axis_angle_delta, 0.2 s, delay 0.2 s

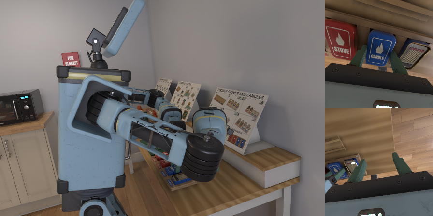R 392 -240 943, 0 0 -100, 0 -100 0, 68. L 318 -7 839, -15 1 -99, 0 -100 -1, 59. Base. Camera -12 -935 1386, 30 93 -23, 94 -33 -10

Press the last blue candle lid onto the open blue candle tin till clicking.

right position: 0.1 0.0 0.1; rotation: -0.05 -0.99 0.09 0.2
left position: 0.0 0.1 -0.1; rotation: -1.00 0.08 -0.02 0.5; gripper: 7.4
base: 0.0 0.0 0.0
